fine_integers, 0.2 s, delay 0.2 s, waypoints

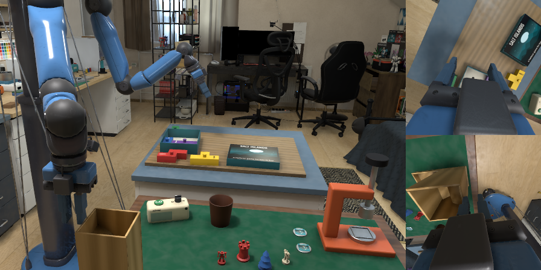R 363 -703 180, -4 2 -100, -100 -7 4, 21. L 553 280 255, 45 13 -89, 29 -96 1, 74. Base. Camera 701 -1304 592, -9 94 -33, 99 11 2
36326,-70265,18011,22822,-21334,-670,2124,55332,28004,25458,-29570,-4365,-7314,7443,0,0,0

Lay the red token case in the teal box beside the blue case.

36847,-70436,17578,22932,-21321,-489,2358,50635,15437,18458,-27414,-12334,-3849,3203,0,0,0
